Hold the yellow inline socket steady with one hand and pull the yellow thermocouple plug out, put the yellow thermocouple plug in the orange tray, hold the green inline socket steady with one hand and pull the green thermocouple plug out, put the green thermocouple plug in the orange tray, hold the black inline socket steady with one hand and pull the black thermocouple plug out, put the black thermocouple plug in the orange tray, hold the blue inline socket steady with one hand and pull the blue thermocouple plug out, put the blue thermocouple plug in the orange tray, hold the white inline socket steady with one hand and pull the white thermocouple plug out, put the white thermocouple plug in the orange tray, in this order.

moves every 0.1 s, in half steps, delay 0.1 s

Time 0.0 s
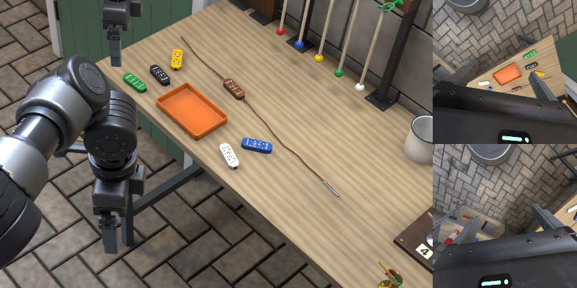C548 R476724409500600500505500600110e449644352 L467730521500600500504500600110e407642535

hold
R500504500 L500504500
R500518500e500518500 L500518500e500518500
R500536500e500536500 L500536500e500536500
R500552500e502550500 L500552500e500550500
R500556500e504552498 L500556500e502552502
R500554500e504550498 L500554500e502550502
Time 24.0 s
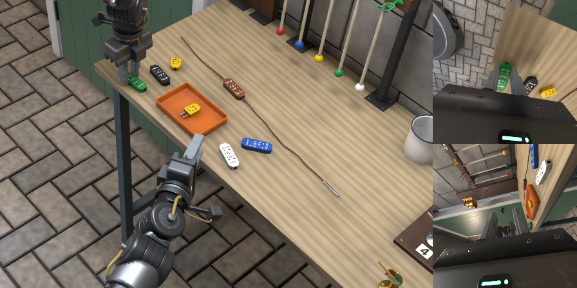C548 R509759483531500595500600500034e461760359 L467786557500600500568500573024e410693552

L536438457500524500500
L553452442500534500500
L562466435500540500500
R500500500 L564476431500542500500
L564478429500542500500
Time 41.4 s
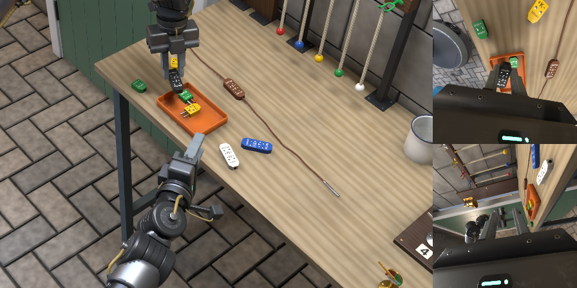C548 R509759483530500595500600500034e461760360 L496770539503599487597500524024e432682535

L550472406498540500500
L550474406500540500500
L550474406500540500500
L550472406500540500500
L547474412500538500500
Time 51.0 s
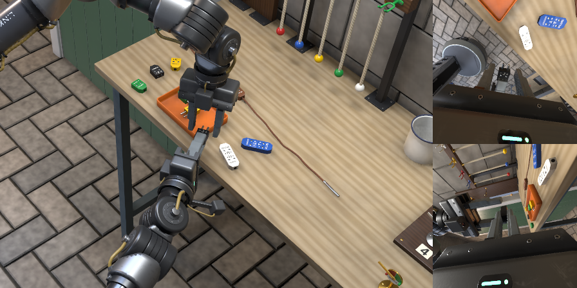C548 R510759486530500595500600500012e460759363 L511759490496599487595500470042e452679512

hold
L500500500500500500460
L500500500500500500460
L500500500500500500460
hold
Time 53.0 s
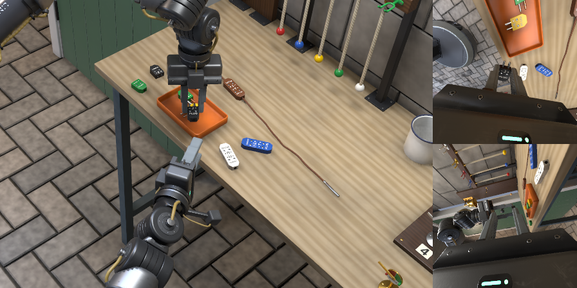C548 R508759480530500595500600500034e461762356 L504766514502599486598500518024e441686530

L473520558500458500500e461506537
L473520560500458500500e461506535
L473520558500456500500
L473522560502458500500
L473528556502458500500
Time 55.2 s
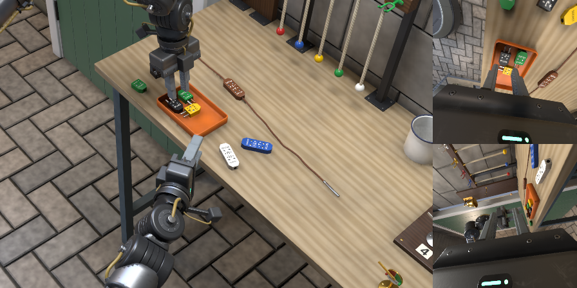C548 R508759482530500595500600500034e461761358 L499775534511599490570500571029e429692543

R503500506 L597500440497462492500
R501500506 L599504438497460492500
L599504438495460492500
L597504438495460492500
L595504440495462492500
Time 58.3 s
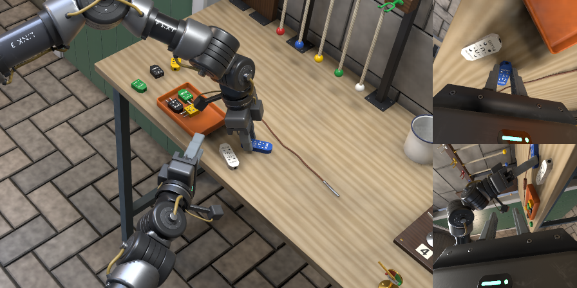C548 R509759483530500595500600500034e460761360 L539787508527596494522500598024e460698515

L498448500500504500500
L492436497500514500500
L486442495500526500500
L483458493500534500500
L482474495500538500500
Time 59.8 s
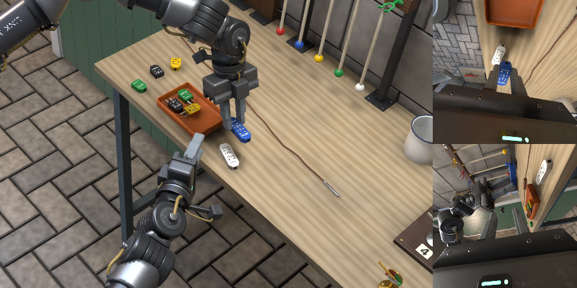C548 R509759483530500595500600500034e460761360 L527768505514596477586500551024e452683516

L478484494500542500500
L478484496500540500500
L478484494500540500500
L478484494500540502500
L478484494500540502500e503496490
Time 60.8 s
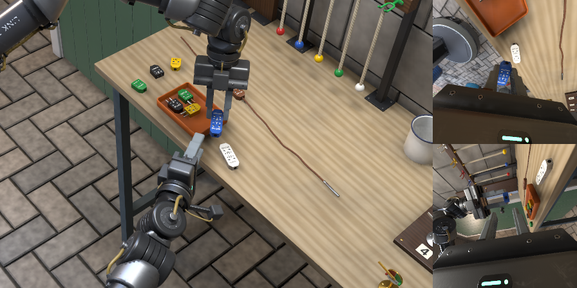C548 R509759483530500595500600500034e461761360 L518761503497596473599499489024e453680513

L486488497500530500500e529538486
L488492497500520502500e529540486
L490498497500512502500e521528490
Le510514495
hold
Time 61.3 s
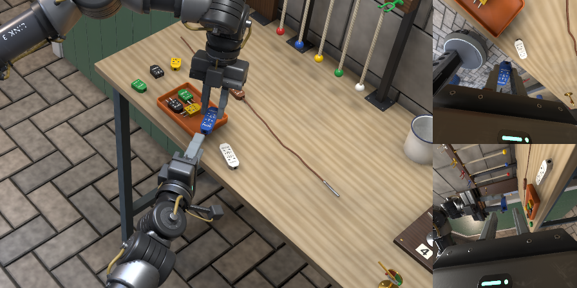C548 R509759483530500595500600500034e461761360 L515760503492596473595500470024e458688511

L500498500
hold
hold
R505500514
R509500531
R512498543
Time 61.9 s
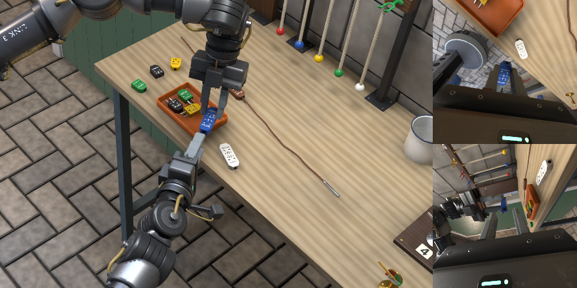C548 R510759485530500595500600500034e460761361 L515759503492596473595500470024e458688511

R512500543500502500500
R511498537
R510498529
R507498517
hold
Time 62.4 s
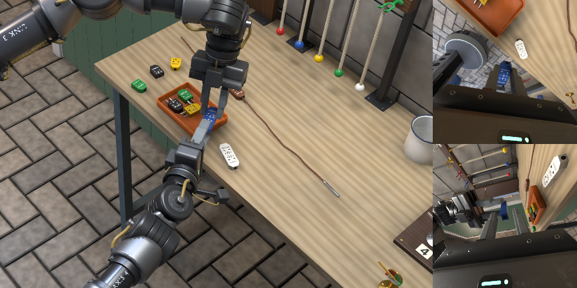C548 R512759494530500595500600500034e457756374 L515759503492596473595500470024e458688511

hold
R498500500500500500466
hold
hold
hold
hold
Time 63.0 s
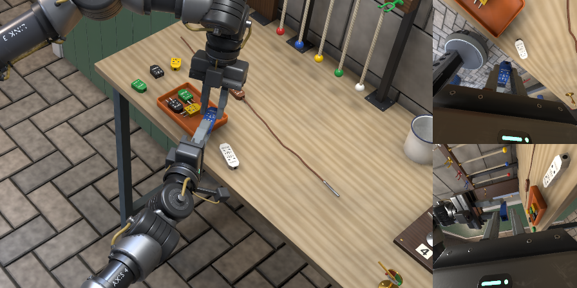C548 R512759494531500595500600500017e457756374 L515759503492596473595500470024e458688511

hold
R500500498
R497500490
R494500479
R492500471
R489500465
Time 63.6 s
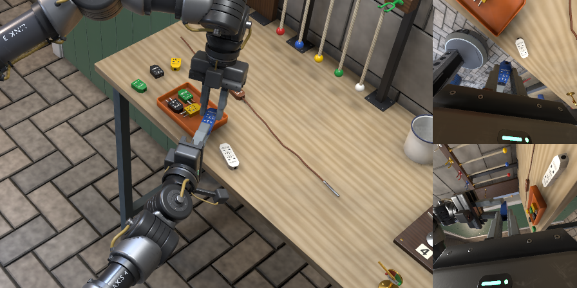C548 R512759492531500595500600500012e458757371 L515760502491596472595500469024e458688510

R489500463
R491500467e512508457 L502498504502498500500
R496498482 L506502500502488500500
L512508501500478500500e495504512
L518512503500468500500e488504519
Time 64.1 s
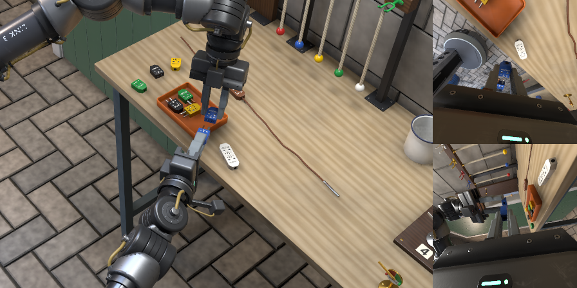C548 R510759486531500595500600500012e460759363 L516760503493596474597500476024e458689511

R498500502 L520514504500462500500e488504521
L520514504500458498500e488510529
L520514502500458498500e488510527
L522514504500458498500e490506521
L522514504500458500500e491504515
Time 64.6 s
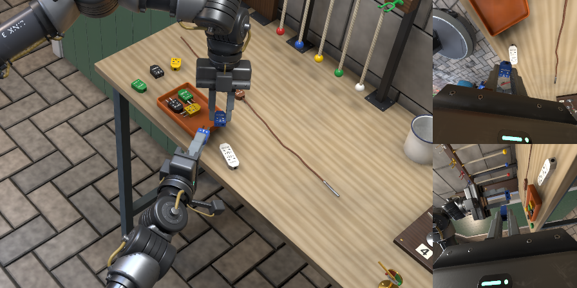C548 R510759486531500595500600500012e460759364 L520763504501596473600500505024e456690516

L522514504500458500500e491506515
L520514504500458500500e493508515
L522512504498458500500e495510514
L522514504500458500500
L520514504500460498500
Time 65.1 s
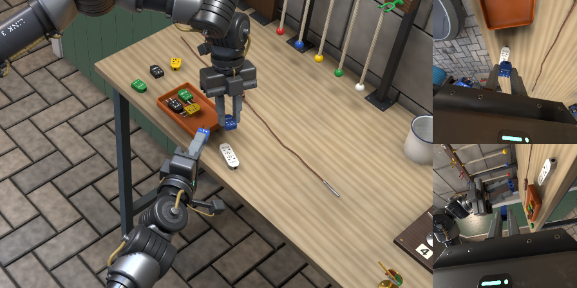C548 R510759486531500595500600500012e460759364 L526767504510596474592500539024e455692519

L520514504500460498500
L520514506500458500500
L522514506500458500500
L522514504500458500500
L522514506500458500500
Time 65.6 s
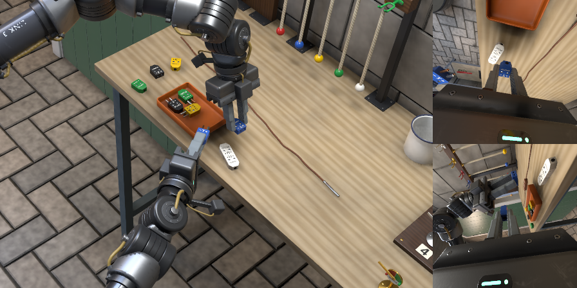C548 R510759486531500595500600500012e460759364 L531770506518596480574500568024e455695520

L520514506500460500500e504506496
L520514506500460498500
L518514505500460498500
L520514506500458500500e509504489
L520516506500458500500e511496483
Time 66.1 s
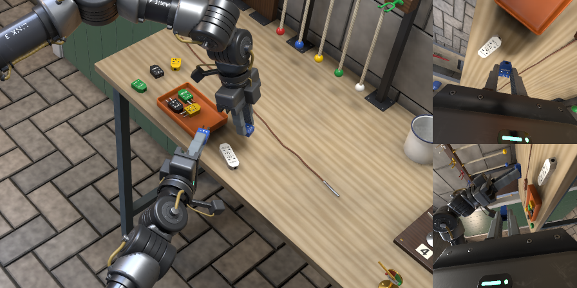C548 R510759486531500595500600500012e460759364 L535774507525596487547500588024e456698520

L518520503500460500500e516496479
L514536503500468500500e511500485
L508554503500480500500e511504485
L504558502500490500500e509502487
L500548502500496500514e507500489
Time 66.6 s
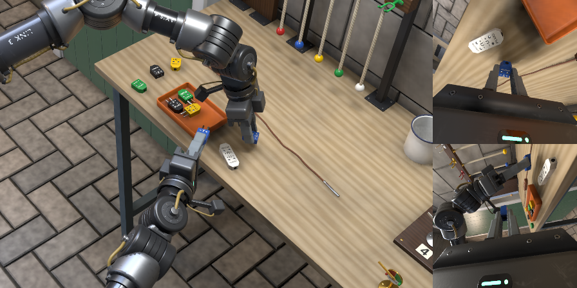C548 R510760486531500595500600500012e460759364 L539784508526596494522500598024e459698515

L500526500500498500505
L498510500
hold
hold
hold
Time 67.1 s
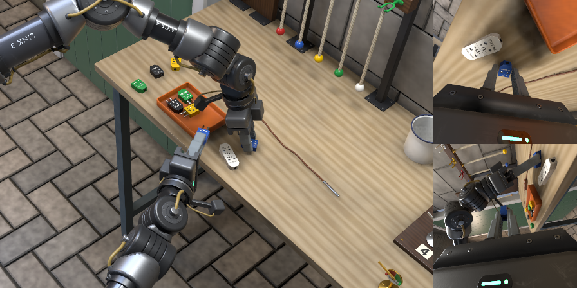C548 R510759486531500595500600500012e460759364 L539787508526596494521500598029e460698514

L500472500
L500446500500502500500
L496426498500510498500
L490428495502520500500
L485446493500530500500
L481470492500536500513
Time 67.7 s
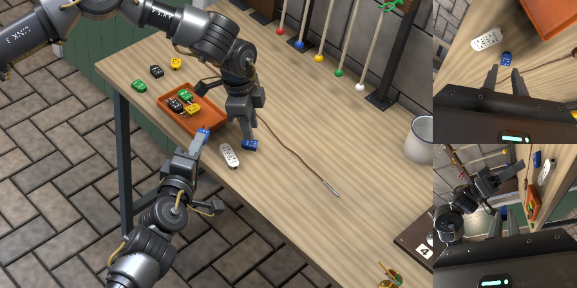C548 R510759486531500595500600500012e460759364 L538776508527596492527500596029e457691514

L479484492500540500500
L479488492500542500500
L479486492500544500500
L479486490500544500500
L479486492500542500500
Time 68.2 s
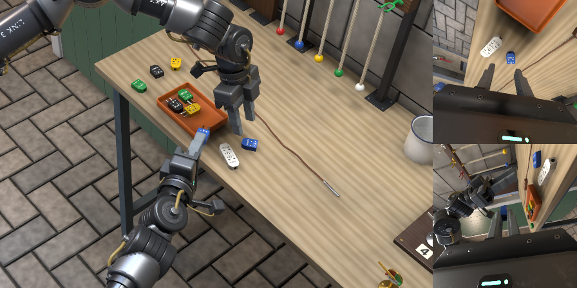C548 R510759486531500595500600500012e460759364 L533770506522596484559500580042e453686516

L479486492500542500500
L477488492500542502500
L479486490500542502500
L479486492500542500500
L479486492500542500500
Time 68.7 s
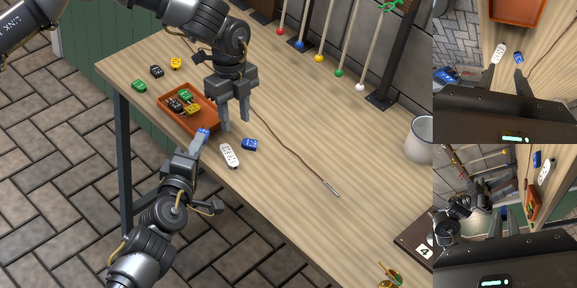C548 R510759486531500595500600500012e460759364 L528768504516596478581500558042e452683516

L476488494500542500500
L479486492500542500500
L477486492500542500500
L479486492500542500500
L476486494500542500500e500494494
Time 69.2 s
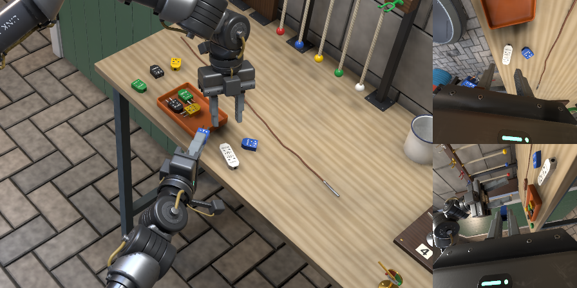C548 R510759486531500595500600500012e460759364 L523764502507596473597500523042e451678513

L476488494500542500500e504502496
L476488494500542500500e506508499
L478488494500542500500e510510495
L478486494500540500500e515514493
L480488494502538502500e519520490
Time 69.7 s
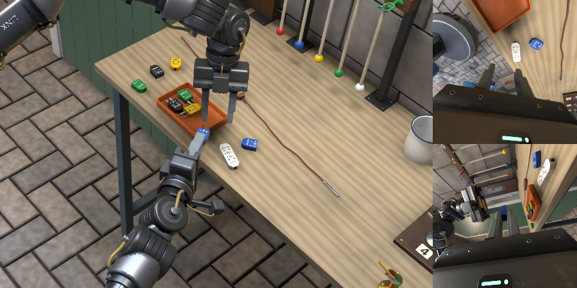C548 R510759486531500595500600500012e460759364 L518761501498596472599499489042e452680513

L482492497502530502500e519520492
L488494497500522502500e517518491
L494496498500512500500e508512497
L496498498500506500500
hold
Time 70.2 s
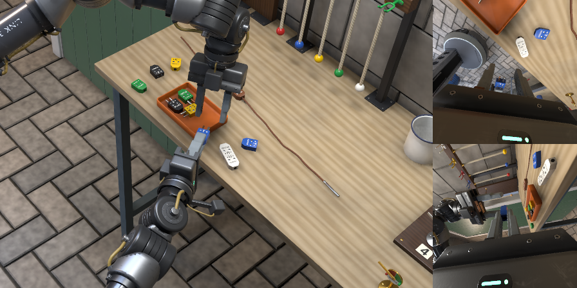C548 R510760486531500595500600500012e460759364 L515759501492596474595500470042e455683512

hold
hold
L492498475
L484498453e485486511
L481498442e483484513
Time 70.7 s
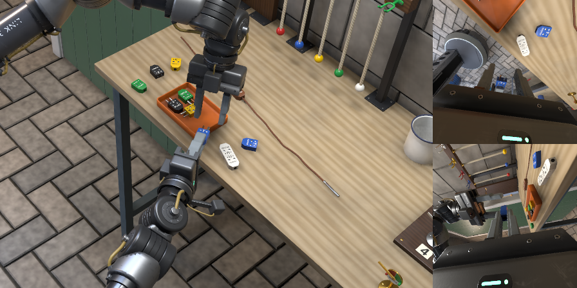C548 R510759486531500595500600500012e460759364 L514760498492596474595500470042e455683512

L482498448
L489498467
hold
hold
L500500500498500500460
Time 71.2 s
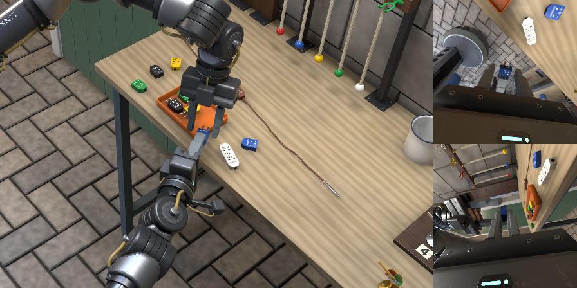C548 R510759486531500595500600500012e460759364 L511759490492596474595500470042e452681514

L500500500500500500460
L500500500500500500460
L500500500500500500468
hold
hold
R500500500500500500515
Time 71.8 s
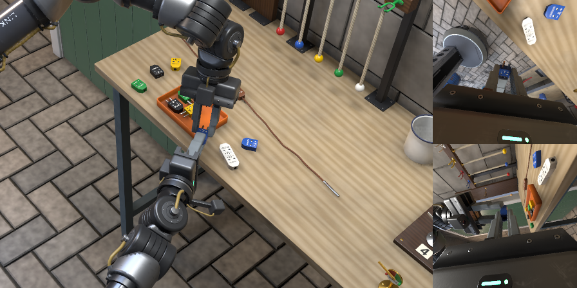C548 R510759486530500595500600500012e460759364 L511759490492596474595500470024e452681514

R502500498500500500511
hold
hold
R500498500
hold
R498498498 L500498504
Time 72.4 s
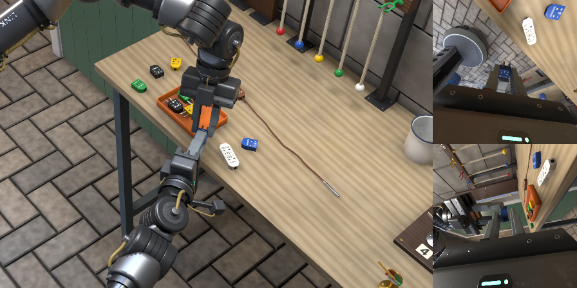C548 R510759486530500595500600500023e460759364 L511759490492596474595500470024e452681514

R495500486 L506500525500496500500
R492500473500500500511 L514504549500490500500
R491500469 L513512557500478500500
R490500473 L510518553500466500500
R493500483 L504520547500460500500
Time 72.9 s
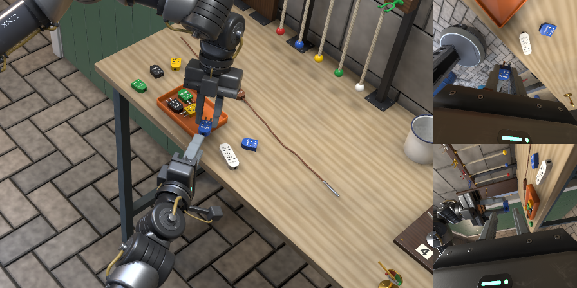C548 R509759482530500595500600500034e461760359 L513761498494596473598500479024e452682515

L504518545500458500500
L504518545500456500500
L504520545500456500500
L504520545500458500500
L504520547502458500500
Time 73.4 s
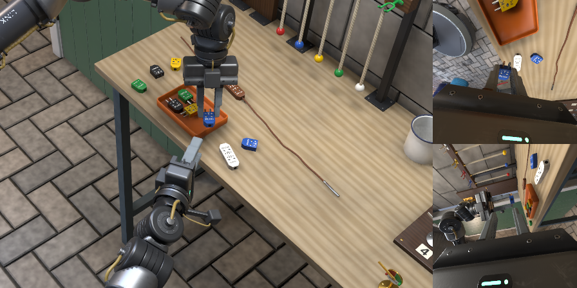C548 R508759480530500595500600500034e461761356 L514766510504596472598501517024e447689526

L506520545502458500500
L504520547500456498500
L504520547500458498500
L504522547500458500500
L504528545500460500500
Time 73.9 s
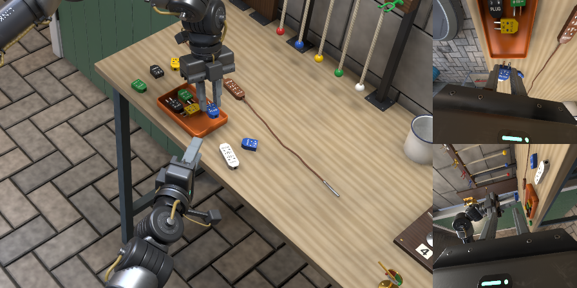C548 R508759481530500595500600500034e461761356 L515771521514596476586500550024e443694533

L503536540500462500500e486516519
L502548528500472500500e489512513
L501558516500484500500e498510506
L500556506e502510502
L500548502500498498514e504506500
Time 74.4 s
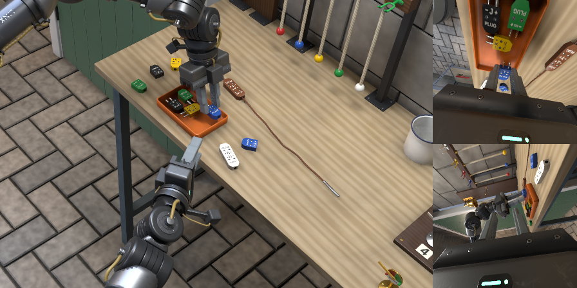C548 R508759481530500595500600500034e461761356 L516783527518596479575501566024e442698535

L500528500500500498505
hold
L500500498
hold
hold
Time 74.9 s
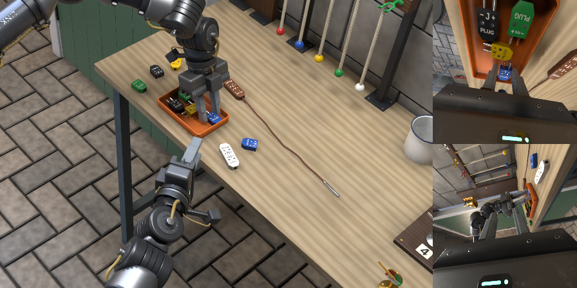C548 R508759480530500595500600500034e461761356 L516786527519596479575500567029e442698536

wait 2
R498500496500490500500 L500476500
R499500490500480500500 L500452498
R501498486500470500500 L505434484500506500500
R499498486502468500500 L511436467502512502513
R499498488500472500500 L523458438502522502500
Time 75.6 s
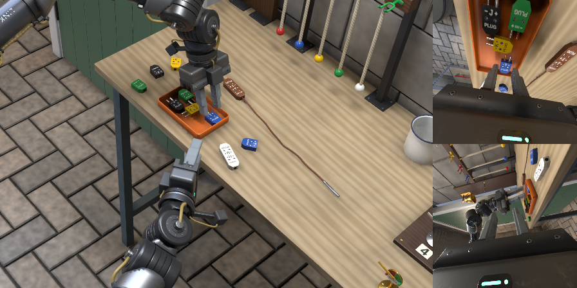C548 R508759479520500598500600500034e462759356 L516779527519596479575500566029e441694535

R499500490500480500500 L531484418500530502500
R500498494500488500500 L536502407500534500500
L531506412500532500500
L526506430500526500500
L516504451500518500500
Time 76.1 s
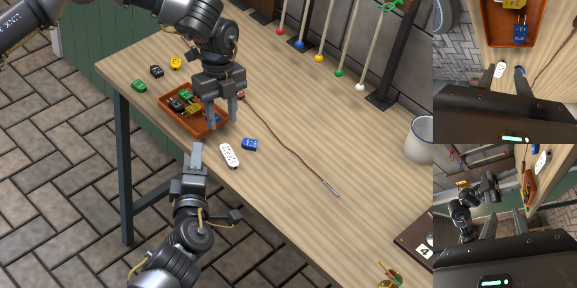C548 R508759477505500600500600500034e464754357 L523775509513596476588500547042e450690523

L510502473
L503500488500504500500
hold
hold
hold
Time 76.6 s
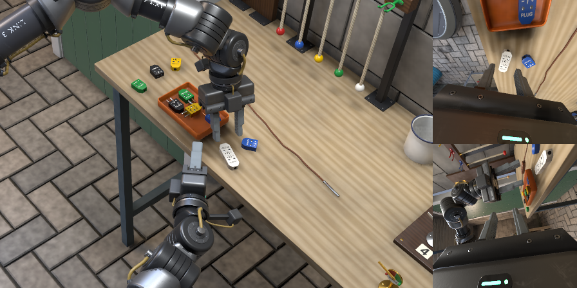C548 R508759477505500600500600500034e464754357 L525775502510596475592500539042e454690519

L500520500498500498500
L500538500
L500550500
L500546500
L500540500
L498530500
